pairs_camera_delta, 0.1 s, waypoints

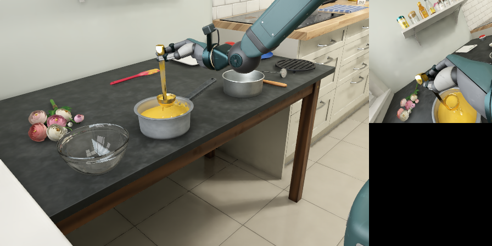R -61 -179 869, -96 23 17, 2 -54 84, 0, tips 15 39 124, 23 53 126, 6 52 124. Camera 1247, -3 -89 -45

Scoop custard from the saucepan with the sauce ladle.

position x=-2 y=-3 z=-3 rotation rx=+0.2 ry=+0.7 rz=+0.4 thumb thumb_x=+1 thumb_y=+11 thumb_z=-4 index index_x=-2 index_y=-9 index_z=-4 middle middle_x=+0 middle_y=-4 middle_z=-2
